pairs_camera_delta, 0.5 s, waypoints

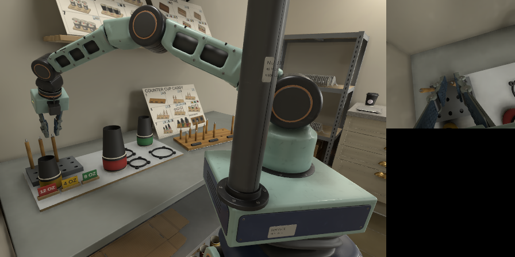R -539 9 789, -39 69 61, 70 -21 69, 21. Camera 445, 4 -94 -33

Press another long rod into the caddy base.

position x=+0 y=+0 z=+0 rotation rx=+0.2 ry=-0.1 rz=+0.2 grip=-21
